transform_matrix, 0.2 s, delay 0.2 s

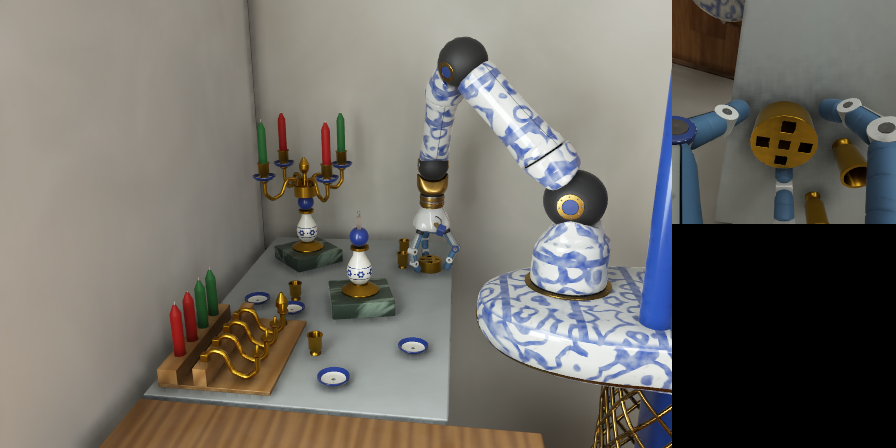R 342 -289 821, 1 0 -100, 98 -21 1, 69, tips 0 -43 147, 37 21 147, -37 21 147. Base. Camera 258 1178 1395, 21 -93 -30, -98 -21 -3
matrix: 0.208 0.978 0.008 0.342 0.978 -0.208 -0.004 -0.289 -0.003 0.009 -1.000 0.821; gripper: 0.069; thumb: 0.000 -0.043 0.147; index: 0.037 0.021 0.147; middle: -0.037 0.021 0.147
base: 0.000 0.000 0.000

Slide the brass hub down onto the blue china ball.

matrix: 0.208 0.978 0.010 0.342 0.978 -0.208 -0.005 -0.289 -0.003 0.011 -1.000 0.822; gripper: 0.058; thumb: 0.000 -0.038 0.147; index: 0.032 0.018 0.147; middle: -0.032 0.018 0.147
